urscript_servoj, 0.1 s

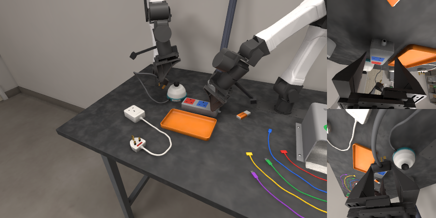R joints 36 -23 117 74 81 -88, 244 -187 947, 8 25 -97, -81 -54 -21, 49. L joints 55 -13 137 26 72 -29, 199 47 846, 2 -57 -82, 100 3 1, 75. Camera 854 188 1297, -69 -42 -58, -48 87 -6
servoj([0.6291, -0.4061, 2.0451, 1.2888, 1.4151, -1.5295]) # right
rq_move(89) # right
servoj([0.9528, -0.2265, 2.3920, 0.4473, 1.2513, -0.5048]) # left
rq_move(0) # left

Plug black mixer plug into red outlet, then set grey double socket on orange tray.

rq_move(123) # right
servoj([0.9733, -0.1701, 2.4214, 0.3640, 1.2640, -0.4925]) # left
